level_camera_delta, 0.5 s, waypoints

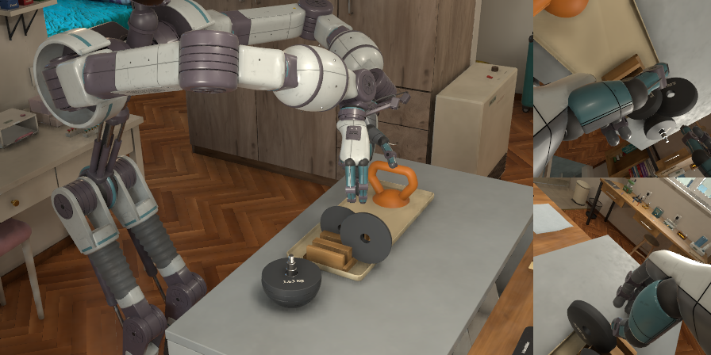R 191 804 1521, 3 100 -4, -21 -4 -98, 15, tips 22 42 152, 33 77 154, 9 78 154. L 185 798 1706, -53 0 -85, 0 -100 0, 0, tips 123 -79 91, 30 -60 149, 7 -61 148. Base. Camera 1004, -1 45 89, 100 3 0

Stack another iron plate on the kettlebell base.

R518498488505539502510t499494501i500504500m500504500 L500500500t500500500i500500500 B500500500
